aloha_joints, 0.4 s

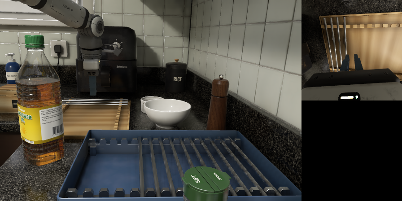R joints -59 61 48 5 64 54, 431 662 993, -1 14 -99, 5 -99 -14, 15. Torso joints 569. Base. Camera 548 -226 1199, 10 96 -26, 100 -9 3
[-1.037, 1.067, 0.836, 0.089, 1.117, 0.951, 0.14, 0.569, 0.000, 0.000, 0.000]

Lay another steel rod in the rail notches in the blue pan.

[-1.064, 1.097, 0.780, 0.091, 1.105, 1.065, 0.14, 0.569, 0.000, 0.000, 0.000]
